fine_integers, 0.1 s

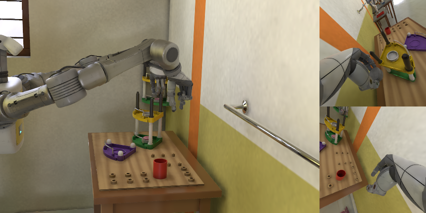R 729 -364 341, 0 0 -100, 77 64 0, 17, tips 15 27 134, 17 75 135, 7 47 80, -11 43 71. L 791 341 256, 1 0 -100, -32 95 -1, 40, tips 14 -21 134, 26 -78 135, 7 -77 135, -11 -46 62. Base. Camera 364 -1765 663, 20 95 -22, 98 -20 3
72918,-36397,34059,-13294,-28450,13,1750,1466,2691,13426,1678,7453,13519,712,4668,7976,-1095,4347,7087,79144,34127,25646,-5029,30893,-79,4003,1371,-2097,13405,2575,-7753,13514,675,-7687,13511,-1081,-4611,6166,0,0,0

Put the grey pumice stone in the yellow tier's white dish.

72891,-36452,34079,-13291,-28448,-7,1687,1509,2765,13383,1672,7431,13514,708,4674,7963,-1097,4400,7025,75985,28750,28846,-1027,31384,-18,2527,1373,-3005,13254,2493,-7510,13518,677,-7465,13475,-1081,-4515,6279,-4,2,-2
